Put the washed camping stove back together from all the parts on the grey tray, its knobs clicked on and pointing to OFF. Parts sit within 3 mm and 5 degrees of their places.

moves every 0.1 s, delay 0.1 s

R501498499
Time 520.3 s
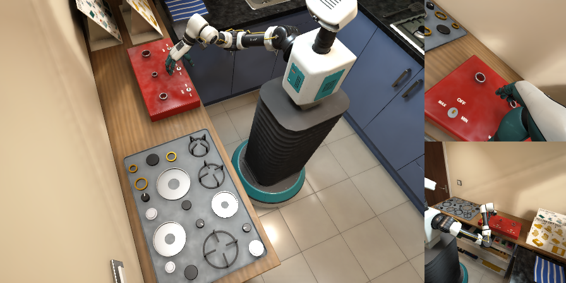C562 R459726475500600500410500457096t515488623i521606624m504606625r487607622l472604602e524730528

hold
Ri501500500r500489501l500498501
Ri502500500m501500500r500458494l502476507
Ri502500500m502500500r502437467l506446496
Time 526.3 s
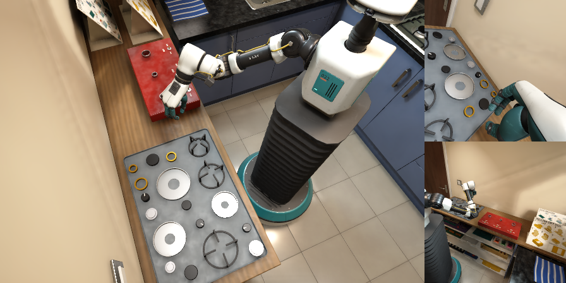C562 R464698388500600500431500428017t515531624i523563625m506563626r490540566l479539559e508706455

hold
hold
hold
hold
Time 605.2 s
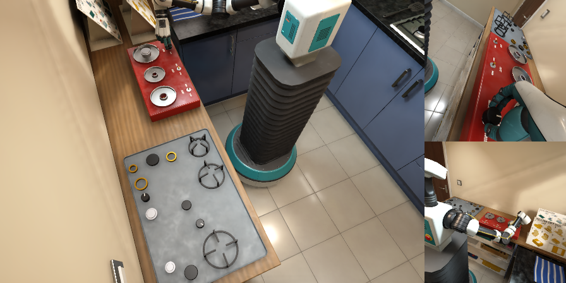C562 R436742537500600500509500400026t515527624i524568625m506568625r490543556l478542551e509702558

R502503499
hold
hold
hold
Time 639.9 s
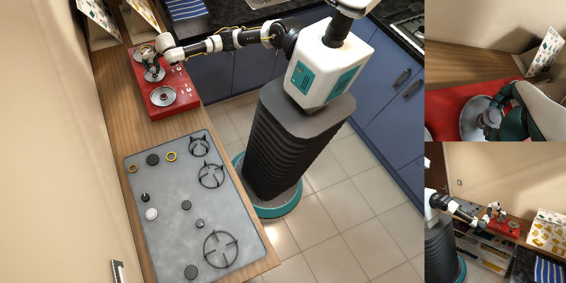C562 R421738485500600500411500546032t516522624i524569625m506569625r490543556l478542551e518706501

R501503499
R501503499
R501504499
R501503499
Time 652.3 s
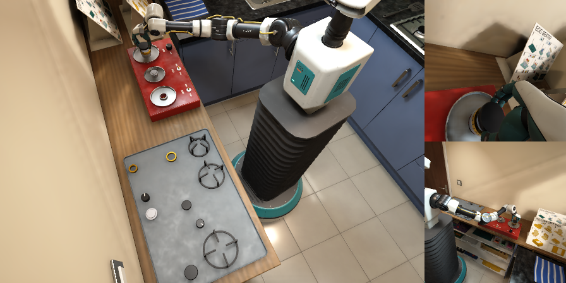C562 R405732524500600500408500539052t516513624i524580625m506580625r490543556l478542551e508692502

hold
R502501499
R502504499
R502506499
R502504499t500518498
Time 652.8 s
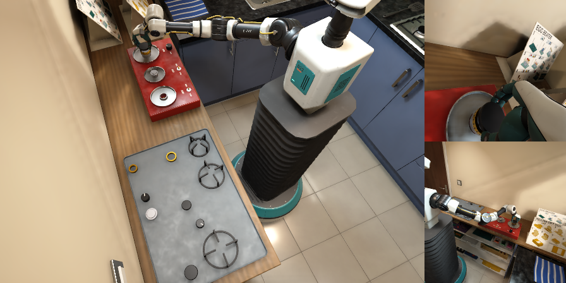C562 R405733524500600500408500539052t516513624i524580625m506580625r490543556l478542551e508693502

R502503499
R502502499
R503502499
R503501499
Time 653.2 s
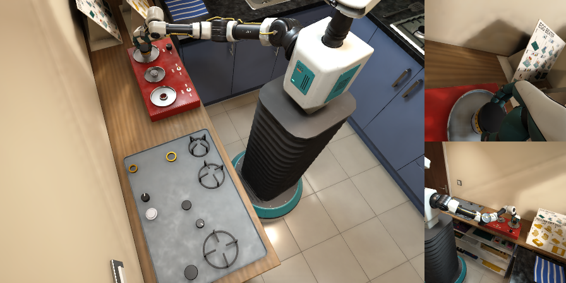C562 R405736524500600500408500539052t515513624i524579625m506580625r490543556l478542551e508694501

hold
R502498499
hold
R502498499
Rt500514499i499494500m500493499
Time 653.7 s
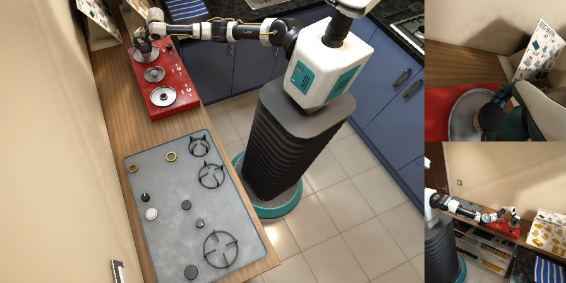C562 R405737524500600500408500539052t515513624i524579625m506580625r490543556l478542551e508694501

Rt500505500i500498500m500497500
Rt500499500i500501500m500501500
Rt500497500i500503500m500503500
Rt500495500i500505500m500505500
Rt500495500i500506500m500505500r500498504l501498503
Rt500497500i500504500m500503500r500499504l500499503
Rr500498507l501498505
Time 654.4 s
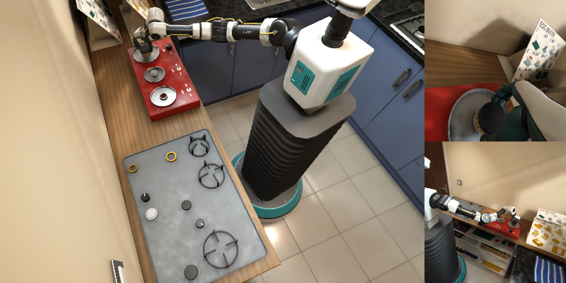C562 R405737524500600500408500539062t515508625i524585625m506586625r490542557l478542552e508694501

R502497499i499500500l500499503
R503488498r500500504
R503479496500499500500t500504500i500496500m500496500r500500504l500499504
R506476485500494501500i500496500r500500503
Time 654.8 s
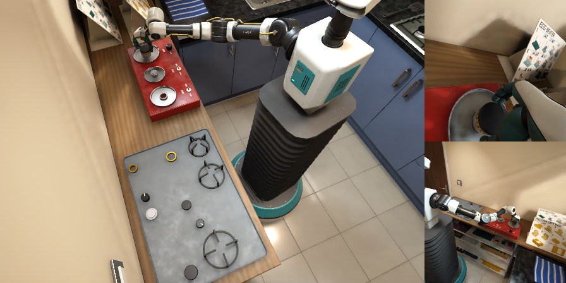C562 R406736524500600500408500539065t515507625i524587625m506587625r490540563l478540556e509694501

R510481473500490501500l501500502
R511489471500489500500t500502500i500498500m500498500
R509496475499491500500t500508499i500495500m500496499r500500498l501501498
R506499484499495500500t500502500i500498500m500498500r500500499l501500500
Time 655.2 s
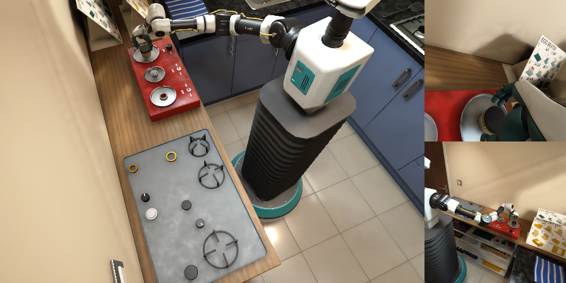C562 R408729516500600501404499528057t515510625i524583625m506583625r490540566l479539559e513689509

Rt500499500i500501500m501501500l500500501
Rr500500501
hold
hold
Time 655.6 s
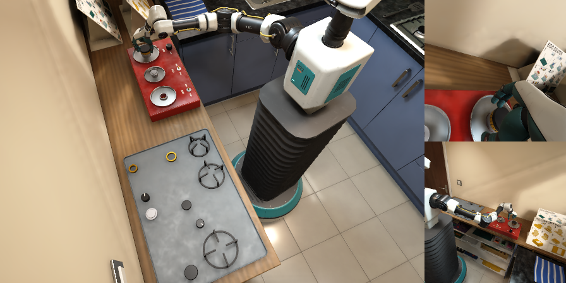C562 R409729512500600500403500524054t515512625i524581625m507582625r490540566l479539560e515688511

B502505505
B505514515
B508525525
B510535535
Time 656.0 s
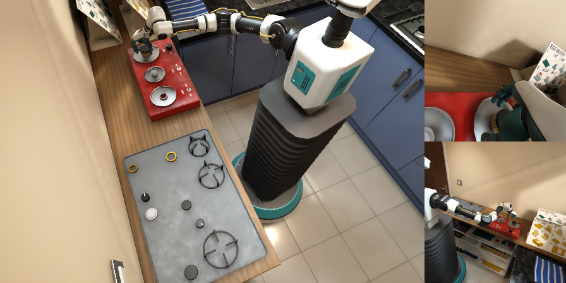C562 R408729507500600499403500522056t515512625i524582625m507582625r490540566l479539560e513688507

B513544544
B515552552
B517557557
B518562563
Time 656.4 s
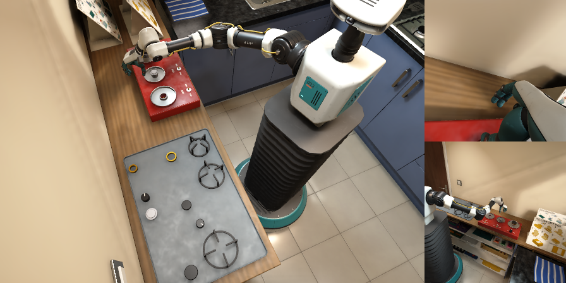C562 R403729464500600499400500510056t515512625i524582625m507582625r490540566l479539560e508687479

B518564566
B518566567
B518566566
B518564565
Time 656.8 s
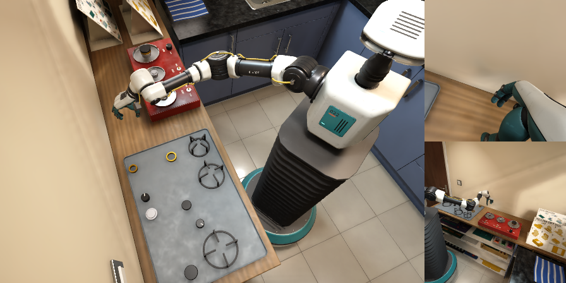C562 R406729400500600500400500491056t515512625i524582625m507582625r490540566l479539560e506688435

B517559560
B515554555
B513547548
B511538539
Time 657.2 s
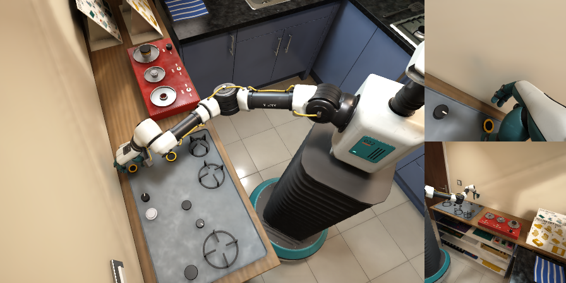C562 R420729341500600500404500473056t515512625i524582625m507582625r490540566l479539560e512688393

B509529530
B506519519
B503509509
hold
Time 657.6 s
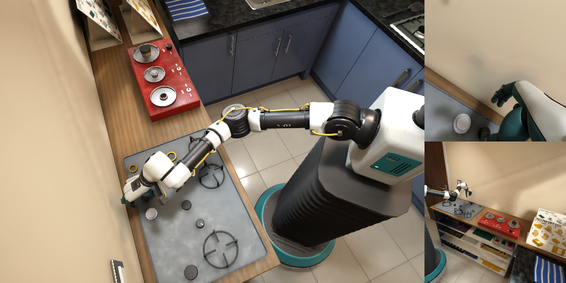C562 R432729313500600500407500464056t515512625i524582625m507582625r490540566l479539560e518688373

hold
hold
hold
hold
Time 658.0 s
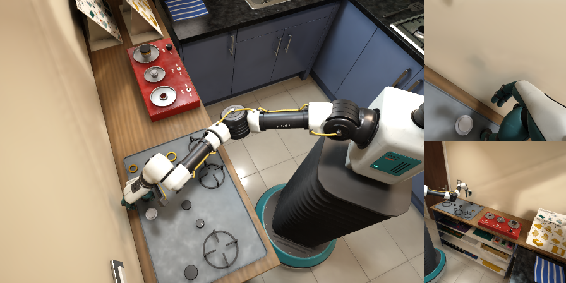C562 R431729313500600499407500464056t515512625i524582625m507582625r490540566l479539560e519688372

hold
hold
hold
R502507500500497500500
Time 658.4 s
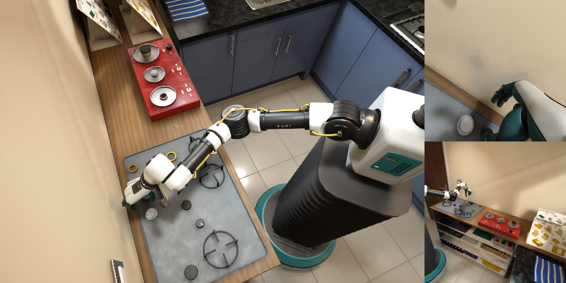C562 R432729312500600500407500464056t515512625i524582625m507582625r490540566l479539560e519688372

R504516498500494500500
R506528495500490500500
R506535494500487500500
R505535494500488500500
